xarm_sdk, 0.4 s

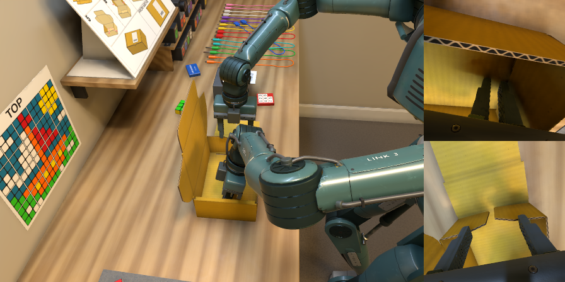R 487 -111 864, 1 0 -100, -100 -2 -1, 69. L 488 77 801, 25 14 -96, -5 99 13, 12. Base. Camera 379 624 1553, 17 -70 -69, -98 -18 -6
right.set_servo_cartesian([487.1, -111.1, 863.8, -179.4, 0.1, -88.8])
right.set_gripper_position(530)
left.set_servo_cartesian([488.4, 76.6, 800.6, 172.3, 14.8, -179.2])
left.set_gripper_position(96)
base.move(0.0, 0.0, 0.0)

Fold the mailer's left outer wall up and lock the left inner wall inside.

right.set_servo_cartesian([485.0, -109.5, 853.8, -179.9, 0.4, -88.5])
right.set_gripper_position(533)
left.set_servo_cartesian([490.4, 83.0, 784.5, 171.7, 14.6, -179.1])
left.set_gripper_position(65)
base.move(0.0, 0.1, 0.0)
